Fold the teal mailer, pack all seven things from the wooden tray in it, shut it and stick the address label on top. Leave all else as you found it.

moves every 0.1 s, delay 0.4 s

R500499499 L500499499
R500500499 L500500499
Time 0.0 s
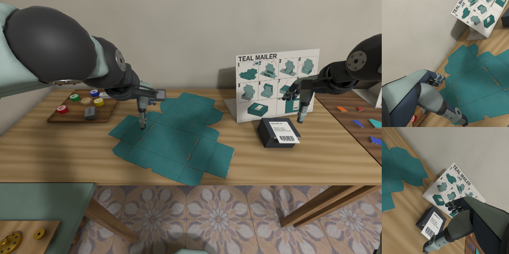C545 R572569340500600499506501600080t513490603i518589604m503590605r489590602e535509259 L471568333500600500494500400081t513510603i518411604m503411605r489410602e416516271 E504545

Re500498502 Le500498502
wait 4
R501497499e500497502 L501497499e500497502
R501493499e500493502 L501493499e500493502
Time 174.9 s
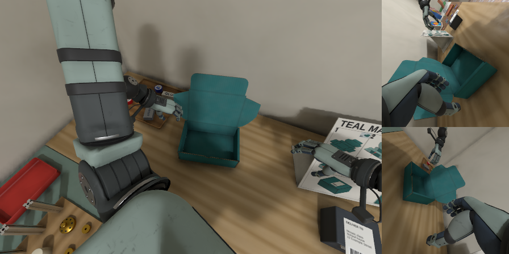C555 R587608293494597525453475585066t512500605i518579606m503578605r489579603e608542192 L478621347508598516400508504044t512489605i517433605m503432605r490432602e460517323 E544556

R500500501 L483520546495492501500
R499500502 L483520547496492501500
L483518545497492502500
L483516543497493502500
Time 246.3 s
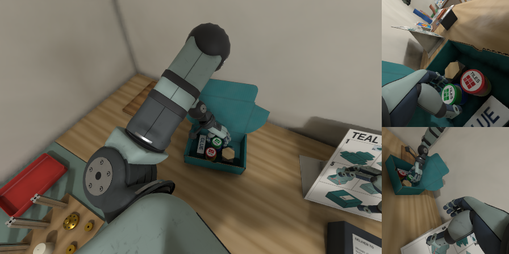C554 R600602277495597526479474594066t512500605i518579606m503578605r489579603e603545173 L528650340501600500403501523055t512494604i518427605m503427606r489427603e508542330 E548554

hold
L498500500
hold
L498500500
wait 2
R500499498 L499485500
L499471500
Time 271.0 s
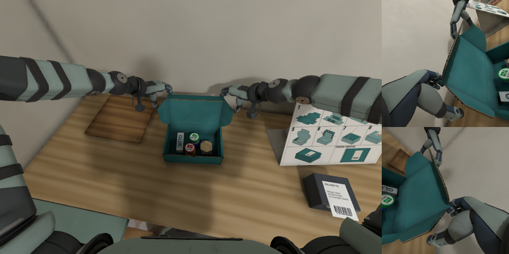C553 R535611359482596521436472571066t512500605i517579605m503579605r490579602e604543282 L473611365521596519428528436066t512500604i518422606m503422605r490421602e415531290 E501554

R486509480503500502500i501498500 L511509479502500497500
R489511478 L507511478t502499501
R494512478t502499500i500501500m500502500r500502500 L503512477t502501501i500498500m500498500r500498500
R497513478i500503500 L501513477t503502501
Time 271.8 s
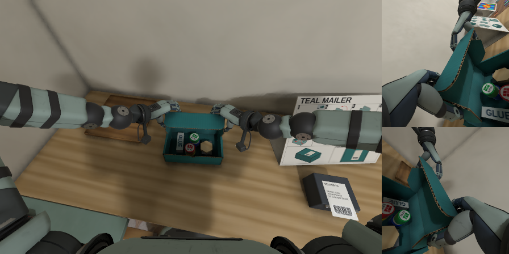C553 R526618341473591531439459568068t511499604i518579606m503580605r490580602e609550280 L481618346530591527432541439069t511502605i518421606m503421605r490420602e409535290 E501554

Ri500496501 Lr500504500
Rt500501500i500495501 Lr500505500
Ri500494501 Lt500499500
R500500499t499501500
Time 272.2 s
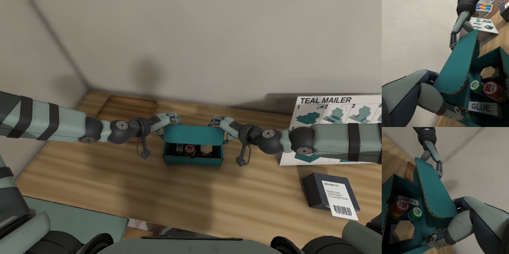C553 R526624333475593528438462569073t513497604i518585605m503581605r490581602e611552280 L480624338528592526431538438072t513503605i518419606m503419605r490419602e407537290 E501554

Ri500494501
Ri500493501 L500500500
hold
Ri500493501 Lm500501500
Ri500493501
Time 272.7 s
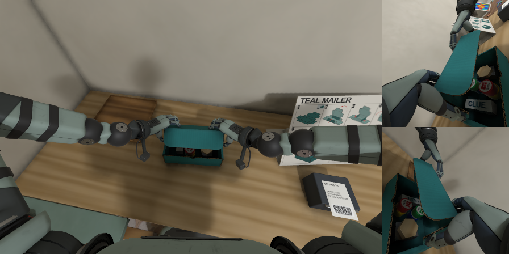C553 R526624333475593528438462569072t513498604i518583605m503581605r490581602e611552280 L480625338528593525431537438073t512504605i518419606m503419605r490424602e408537290 E501554

hold
Ri500493501 Lr500501500
R502489496498498498500t500503501i500495501m500499500r500497500 L500499501498501502500
R505470492494494495500i500497501r500494500 L500498504495502506500
R503463488493492494500e498467481 L500497505495505507500
R497473485495493494500t500501500r500501500e494476489 L500499505496510506500
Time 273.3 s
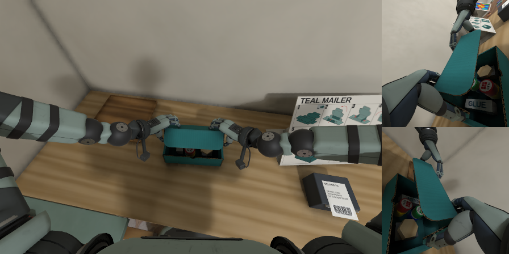C553 R526624333475593528438463569071t512498604i518582605m503581605r490581602e611552280 L480625338528593525431537438072t512504605i518419606m503420605r490424602e408537290 E501554

R490484485496493495500t500498499i500501499 L500501507497513504500i500501500
R492493491t500499500i500501500 L499501505499509502500
Ri500501500m500499500
Rt500501500i500499500
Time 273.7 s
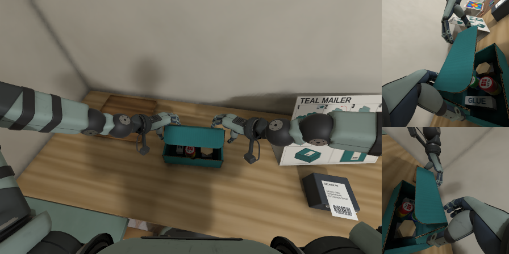C553 R526612328481597518428474564066t513500605i518579606m503580605r490577602e610541274 L479624341521597516421526444072t512504605i518419605m503420605r490425602e413532291 E501554

hold
R499499497 L500499499500501500500
R495497495499497499500 L500501502499506501500
R490495491498495497500 L500503504499511502500
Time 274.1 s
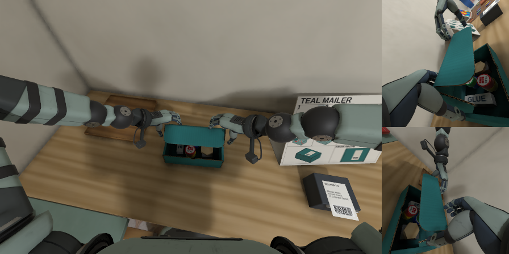C553 R525611326482597516426476563067t513499605i518580606m503579605r490579602e608538273 L479624342521597514418525448072t512504605i518418605m503420605r490425602e414533291 E501554

R487494487498494496500 L501503506499514503500
R485493484498493497500 L501503507499516504500
R486492483497492497500 L502502507499517503500
R484494483497493497500 L502502506498516503500r500496500
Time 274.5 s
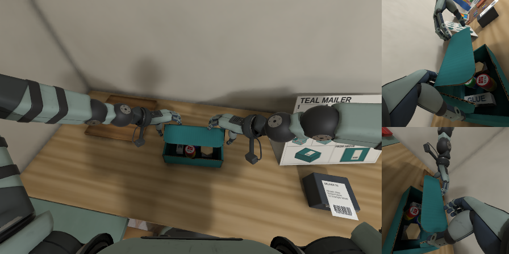C553 R523610324483598514423479561066t513500605i518579605m503579605r490579602e606536274 L479625343521597511414524455072t512504605i517419605m503420605r490425602e415533293 E501554

R476504482498495498500 L501504505499511502500
R469515481499498499500 L501505503500505501500
R464522479 L500506503
R466521481 L500505502
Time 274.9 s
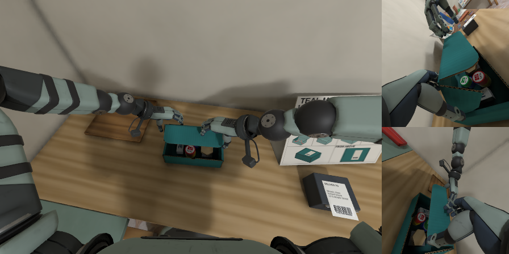C553 R516607317487599508416485553066t513500605i518579605m503579605r490579602e601530275 L480626346518598504404518477072t512504605i517419605m503420605r490424602e419536297 E501554

R480513487 L500503500
hold
hold
hold
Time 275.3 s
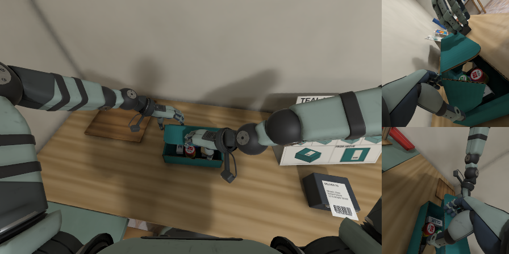C553 R502616308488599507415486551066t513500605i518579605m503579605r490579602e584527286 L481628348518598504403518482072t512504605i517418605m503420605r490421602e421538299 E501554

hold
hold
R500500501
R500500501
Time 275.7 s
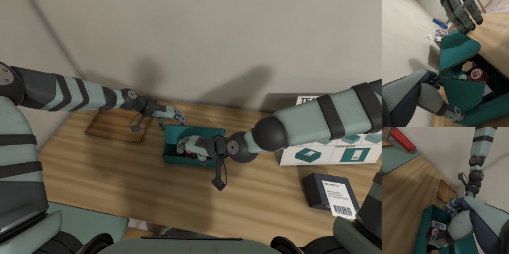C553 R501617307488599507415486551066t513500605i518579605m503579605r490579602e582527288 L480628348517598504403518481072t512504605i517418605m503420605r490421602e421539299 E501554

hold
hold
hold
hold
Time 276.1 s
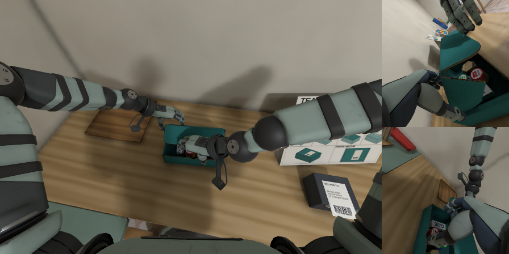C553 R501617308488599507415486551066t513500605i518579605m503579605r490579602e583527288 L481628348517598504403518481072t512504605i517418605m503420605r490421602e421539299 E501554

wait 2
R501504501501501500500 L503499499500502501500
R501508502501503500500 L505498498500503501500
R501511500 L504500497
R501514498 L502502496500501500500t500499500
R501517498 L501503495
R501521500 L500503494i501500500
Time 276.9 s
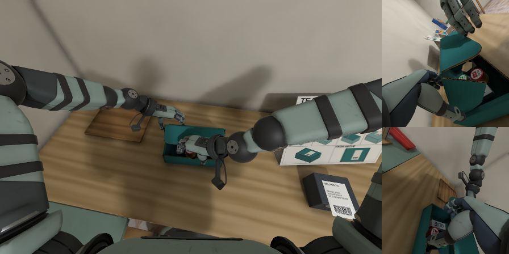C553 R501619309488599508417486553066t513500605i518579605m503579605r490579602e582528289 L482627348517599503403517484071t512504605i516420605m503420605r490421602e422538299 E501554

R501524502 L500505493m500501500
R501525503 L500506492
R501518505r499500500 L500506493
R501509507e504513505 L500505494
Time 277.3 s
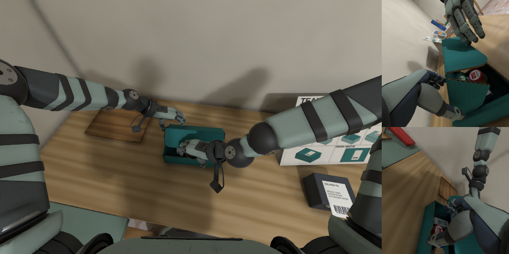C553 R501626309488599508417486553066t513500605i518579605m503579605r490579602e581534294 L482629347517598503403517484070t512503605i516420605m503420605r490421602e422539299 E501554

R501507506e503510504 L500504494i501501500
R501508503e502511504 L500505495
R500510498502503503500 L501505495
R499510495504506506500 L500506495t500499500
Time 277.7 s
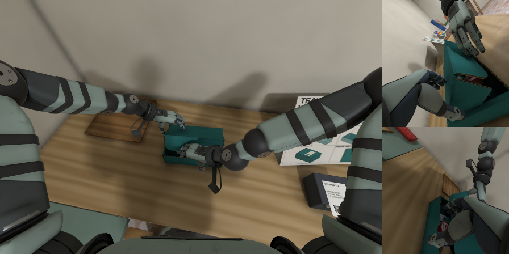C553 R501634311488599508417486553066t513500605i518579605m503579605r490579602e581542299 L481631344517598503403518484070t512503605i516419605m503421605r490421602e421539299 E501554

R499507494r498501500 L500507495
R500503494 L500507494
R499500491 L500508494m500501500
R499498488 L500509495
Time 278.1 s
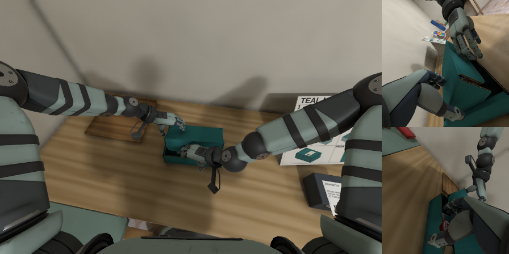C553 R501638310484598512420480557066t513500605i518579605m503579605r490579602e583549301 L481633343518598503403518484070t512502605i516419605m503421605r490421602e421540300 E501554

R499498491r499502499 L500506496
R500499496r501500500
L501505497
Li503504501
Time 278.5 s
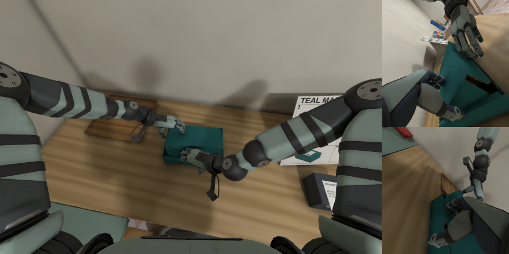C553 R501639307483598512420479557066t513500605i518579605m503579605r488579602e583551302 L481635342518598504403519484069t512502605i515419605m503422605r490421602e421541300 E501554

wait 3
R501500498
hold
hold
R501499499
hold
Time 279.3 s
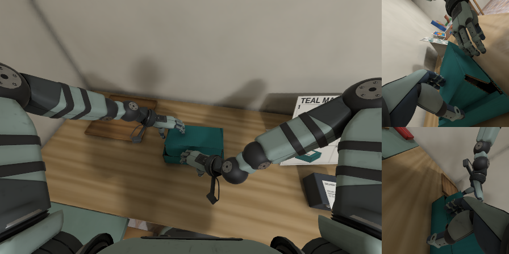C553 R500639307483598512420480557066t513500605i518579605m503579605r489579602e583551302 L481635342519598504403519484069t512502605i515418604m503422605r490421602e420541300 E501554

R501500501 L501504497
R501502504 L502502498
R502502506 L502501498
R502501507
R501500504 L501502497
R501501502501501500500 L501504496
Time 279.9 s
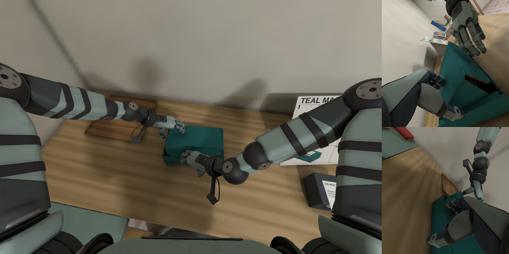C553 R501639307483598512420480557066t513500605i518579605m503579605r489579602e583551302 L481635342519598504403519484069t512502605i515419605m503422605r490421602e421541300 E501554

R500501500r498502500 L500506496
R500500498 L500508495
R501500497r498503500
L501508495
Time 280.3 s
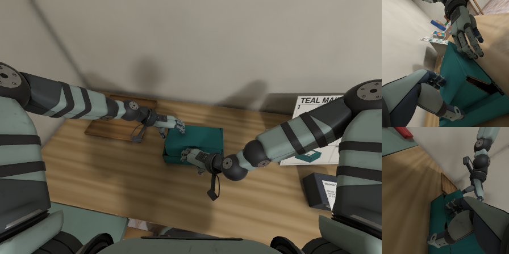C553 R501639309483598512420479557066t513500605i518579605m503579605r491577602e584552302 L482635342518598504403519484069t512502605i515420605m503422605r490421602e421541300 E501554

hold
R501499499r499502499
hold
hold
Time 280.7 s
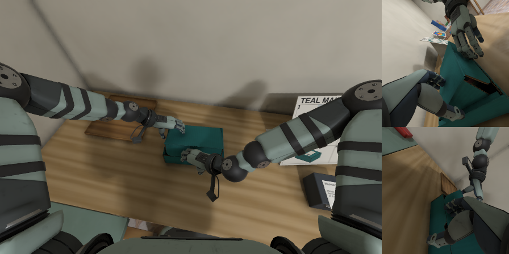C553 R501639309483598513421479557066t513500605i518579605m503579605r489579602e584552302 L482635342519598504403520484069t512502605i514418604m503422605r490421602e421541300 E501554

R501500501 L502500499
R500500502r500501500 L502494502
R501499505 L502493503
R501499508
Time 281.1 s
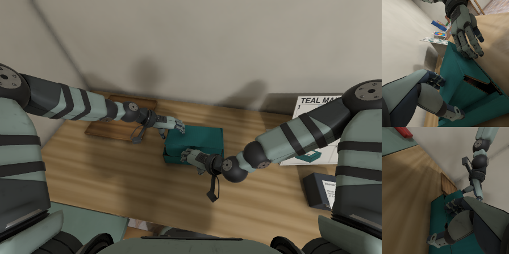C553 R501639308483598513421479557066t513500605i518579605m503579605r489580602e584552302 L482635342520598504403520484069t512502605i514418604m503422605r490421602e420541300 E501554

R501501506 L500500499
Rr499501501 L500503497
L500505496
R500500499 L500506496
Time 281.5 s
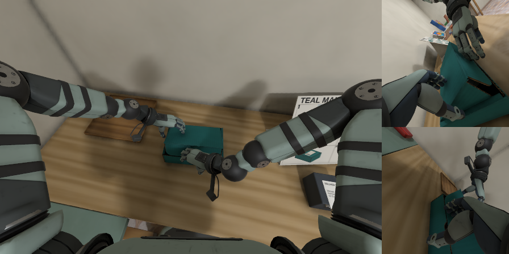C553 R500639310483598513421479557066t513500605i518579605m503579605r490580602e583551302 L481633343517598503403518484068t512502605i517421605m503422605r490421602e421540300 E501554

R500500498 L500507496
R500500497 L500507496
R500499497 L500507496
R500499496r498502499 L500506497
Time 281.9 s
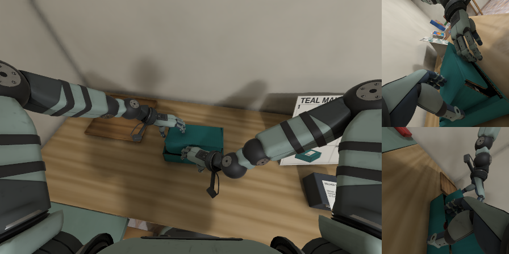C553 R501640311483598513420479557066t513500605i518579605m503579605r490579603e584552302 L482634342518598503403518484068t512502605i516420605m503422605r490421602e421540300 E501554

L500504498
L500503498
hold
hold
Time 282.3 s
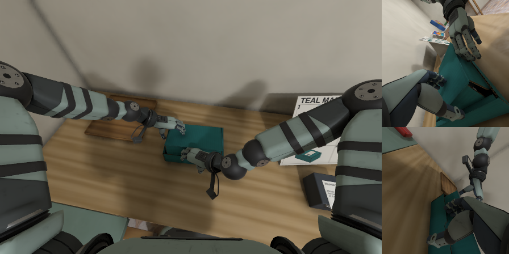C553 R501639310483598513421479557066t513500605i518579605m503579605r490579603e583552302 L482636341518598503403518484068t512502605i516420605m503422605r490421602e421541301 E501554

R497494494500501500500 L498502497499501505500
R495488491500502500500r500501500 L497504495499502508500
R503484498r501500500 L496506491499502509500
R513484508r501499500 L495508487499501508500
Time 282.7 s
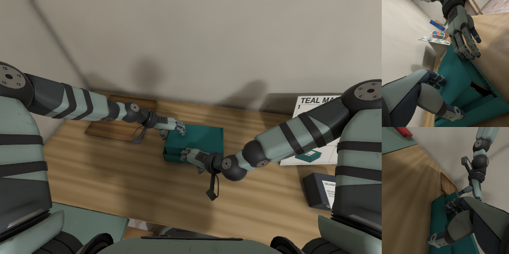C553 R500640309483598513421479557066t513500605i518579605m503579605r489579602e583552302 L482636341518598503403518484068t512502605i517420605m503422605r490421602e421542301 E501554

R519488510 L496508489499500505500
R521492509 L498508493499500503500
R522494508 L498508495
R519495507 L498507496500501502500
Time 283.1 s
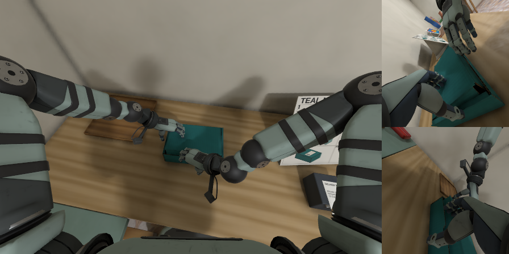C553 R501634309484598513422479558066t513500605i518579605m503579605r489580602e584545299 L480638339508600502401508486069t512502605i517420605m503421605r490421602e426538300 E501554

R511497504
L498503497
R500499500
L499503498
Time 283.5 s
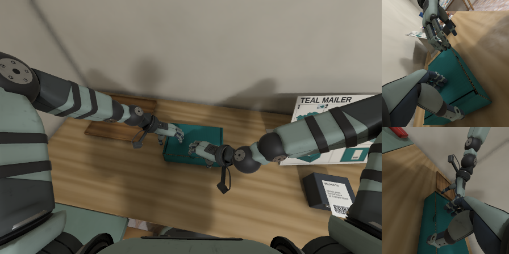C553 R511631313483598513422479558066t513500605i518579605m503579605r489579602e595544292 L479641336504600501401504486068t512502605i518422605m503420605r490421602e426539301 E501554

R500499500 L499500498
R501493504500501500500 L499484498
R504487509500503500500t500501500i500498500m500498500r500498500 L500467498500499500500
R517487512499507500500t500505500i500495500m500495500r500494500e513493486 L501466496501497498500
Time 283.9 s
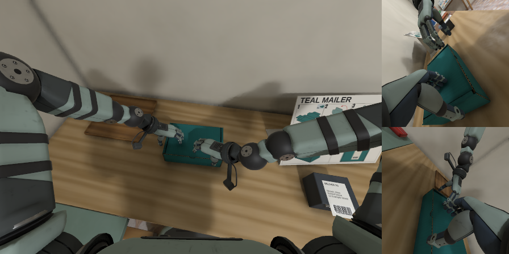C553 R512630314484598513422479558066t513500605i518579605m503579605r489579602e596544291 L479641336504600501401504486069t512502605i518422605m502419605r490421602e426538301 E501554

R532489514499512500500t500508500i500492500m500492500r500491500e524497477 L501475494501495497500
R541491516499515499500t500510500i500490500m500490500r500490500e525499473 L501482494501494496500t500498500
R544492516499516499500t500503500i500497500m500496500r500495500e523499472 L501486494501494495500t501500500
R545492517499517499500r500495500e521500472 L500487494501494495500t501500500e486497491
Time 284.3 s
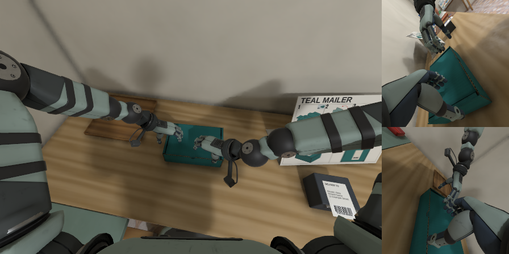C553 R514627317484598513423479561064t513501605i518577605m504578605r489578602e598541287 L478633335504600501401504485068t512502605i518422605m503422605r490421602e425531295 E501554

R543492517499516499500t500500499i500499500m500499500r500499500 L500487494501494496500t500499500e487497490
R543491516500516499500t500504500i500495500m500495500r500497500 L500487494501493496500e489496490
R541492514500516499500t500505500 L500487494501494496500
R526495509499510499500t500501500i500499500m499500500r500498500 L500492496500497497500
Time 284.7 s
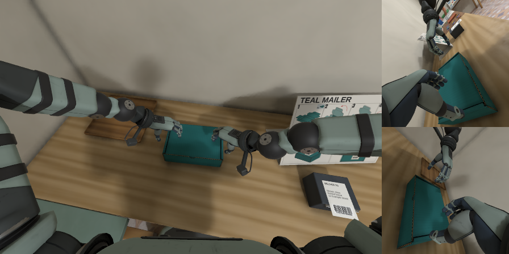C553 R532623325488598515439481577048t513509605i518569605m504569605r489569602e609541275 L479625333510599503403511476067t513501605i518422605m503422605r490421602e419528291 E501554

Rt500502500i500499500m499500500
Rt500501500i500498500m500498500
Ri500499500m501499500
Rt500501500i500499500
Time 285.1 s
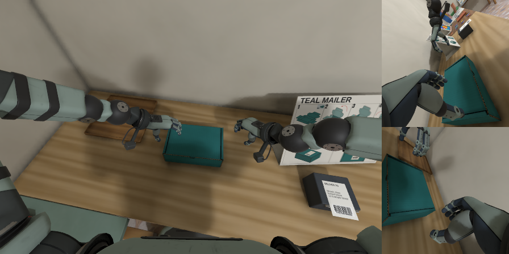C553 R550620332492598516459482590041t513512604i518566605m503566605r489565602e615543266 L479620331516599506407517468066t513500605i518422605m503422605r490421602e415526287 E501554

Rm500499500
R499499498t500501500i500499500m500499500 L500499498
Rt500501500
hold
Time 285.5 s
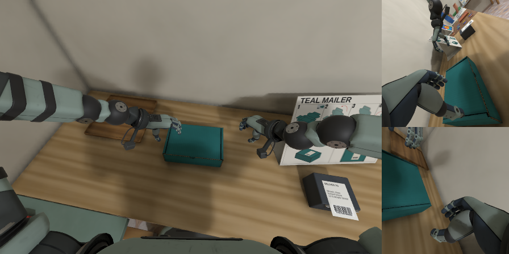C553 R551620332493599515460483590039t513513604i518565605m504565605r489565602e615542266 L479620331517598505407517468066t513500605i518422605m503422605r490421602e415526287 E501554

hold
B497500496
B490499484
B479499468
R501498495501500500500 B469499454
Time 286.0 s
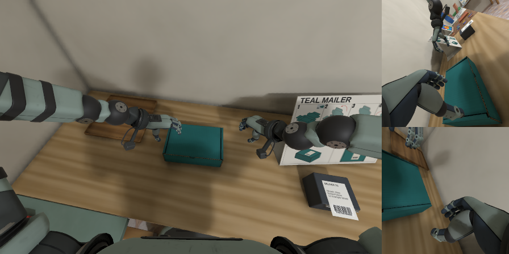C553 R551620332493599515459483590037t513514604i518564605m504564605r489565602e614542266 L479620331516598505407517468066t513500605i518422605m503422605r490421602e415526287 E501554

B462499443
B458499436
B456499433
B457499435
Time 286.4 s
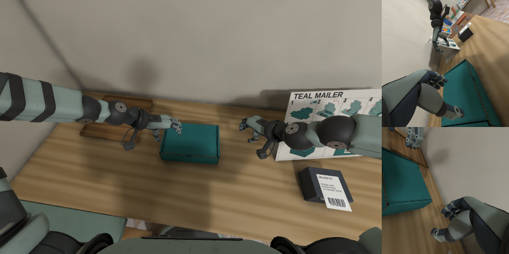C554 R551620331493599515459483590037t513514604i518564605m504564605r489565602e615542263 L479620330517598505407517468066t513500605i518422605m503422605r490421602e415526284 E501554

B463499443
B470499454
B480499469
B491499485
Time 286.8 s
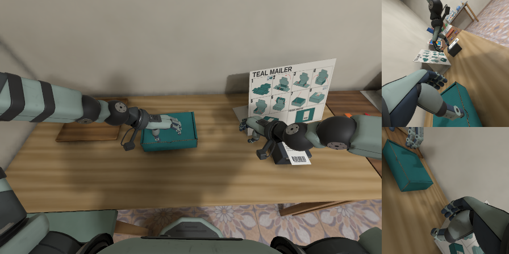C553 R550620332493598516459483590037t513514604i518564605m504564605r489565602e615542261 L479620331516599506407517468066t513500605i518422605m503422605r490421602e416526287 E501554

hold
hold
hold
hold
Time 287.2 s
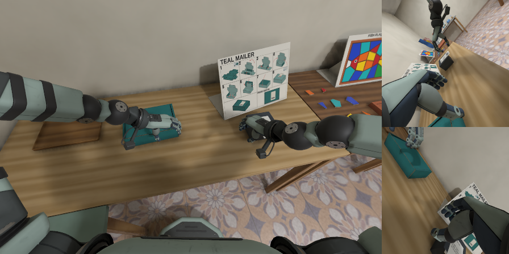C553 R550620333493598516459482590037t513514604i518564605m504564605r489565602e614542268 L479620332516598506407517468066t513500605i518422605m503422605r490421602e415527289 E501554

hold
hold
hold
hold
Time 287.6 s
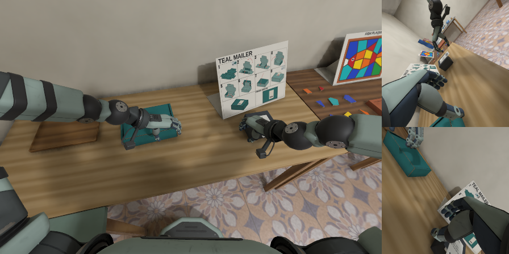C554 R551620332493599515459483590037t513514604i518564605m504564605r489565602e615542265 L479620331516598505407517468066t513500605i518422605m503422605r490421602e415526286 E501554

hold
E499500
E485497
E458492
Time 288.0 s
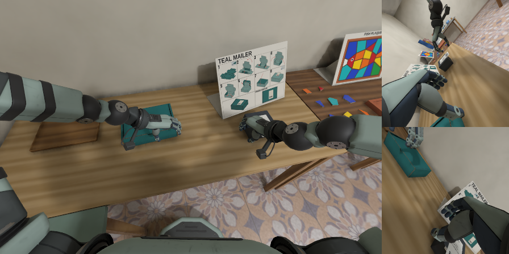C553 R551620332493599516459483590037t513514604i518564605m504564605r489565602e614542266 L479620331516598505407517468066t513500605i518422605m503422605r490421602e415526287 E501554

E427486
E405481
E401480
E417484
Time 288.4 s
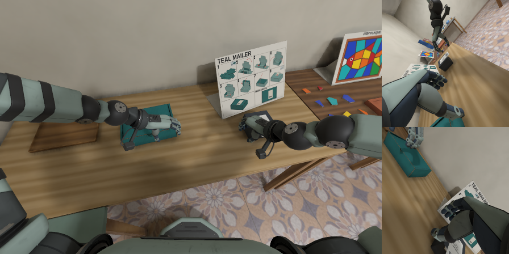C553 R544620335492598515454483587037t513514604i518564605m504564605r489565602e612542273 L473620329516598507409517462066t513500605i518422605m503422605r490421602e412526281 E497553

E448490
hold
hold
hold
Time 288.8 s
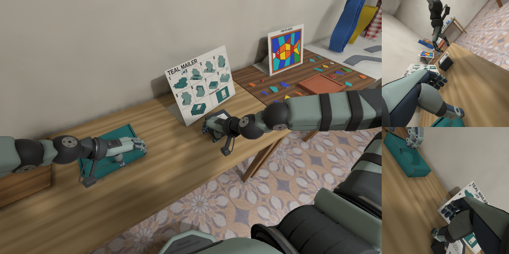C549 R506621343487599511426483565037t513514604i518564605m504564605r489565602e592543309 L442621313513598512428517433066t513500605i518422605m503422605r490421602e401528246 E477549

hold
hold
hold
R509495516501497502500
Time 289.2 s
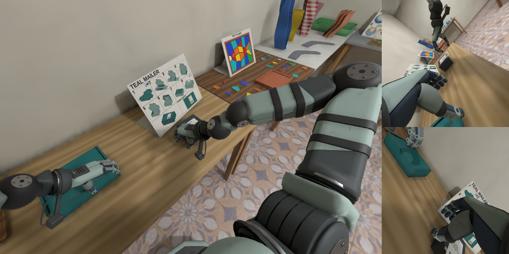C547 R492622343486599510418483555037t513514604i518564605m504564605r489565602e581544319 L432622304511598513437517424066t513500605i518422605m503422605r490421602e400528233 E469548

R517491532502494504500
R521490539502493505500
R521490539503492505500
R520489538503492504500
R520489538503493504500
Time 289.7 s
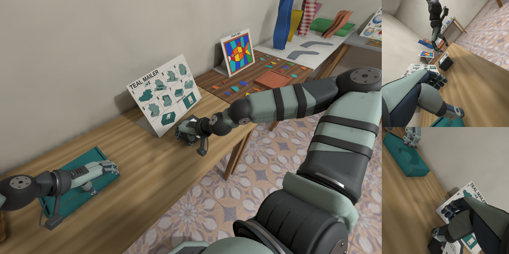C547 R496620350483598510417480551037t513514604i518564605m504564605r489565602e588549317 L432622305511598513437517424066t513500605i518422605m503422605r490421602e401528233 E469548

R520490538503493505500
R518491535502494504500
R512493521501496502500
hold
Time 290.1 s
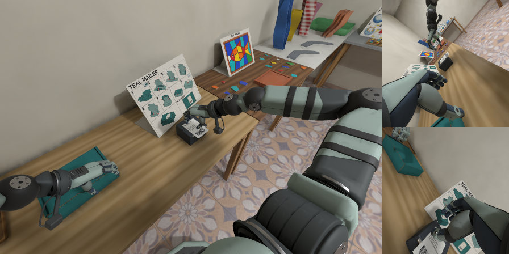C547 R504615368474596512413472540037t513514604i518564605m504564605r489565602e594556314 L432622304511598513437517424066t513500605i518422605m503422605r490421602e400528233 E469548

hold
R499499498
hold
hold
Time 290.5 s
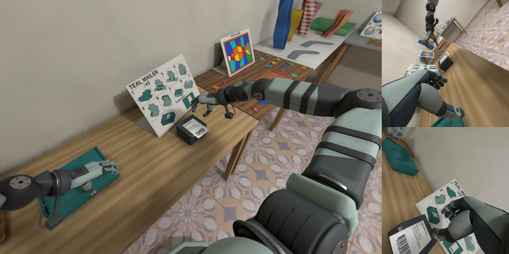C547 R509613377470595511412468534037t513514604i518564605m504564605r489565602e593556315 L432622304511599513437517424066t513500605i518422605m503422605r490421602e400528233 E469548

hold
hold
hold
R499498498
hold
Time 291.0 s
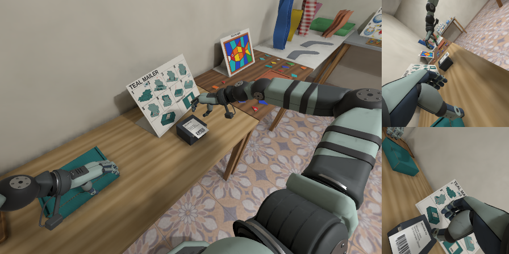C547 R509613378470595512412468534037t513514604i518564605m504564605r489565602e593556316 L432622304511598513437517424066t513500605i518422605m503422605r490421602e400528233 E469548

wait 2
R509514496503500507500
R518529494506500513500
R522535493506500516500
R521535494506500515500
